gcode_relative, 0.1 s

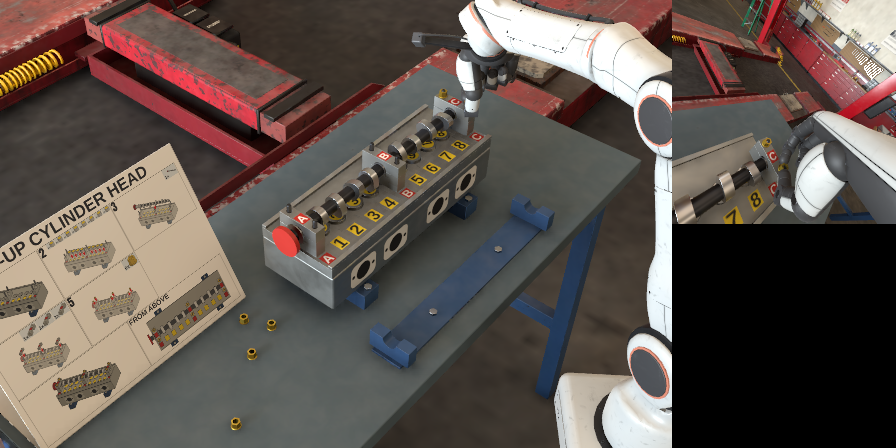R 327 -583 187, 0 0 -100, -12 -99 0, 0, tips 20 50 155, 29 78 157, 9 63 99, -14 59 88, -30 58 79. Base. Camera 478 805 1178, 5 -73 -68, -100 -7 0

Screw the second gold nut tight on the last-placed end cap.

G4 P0
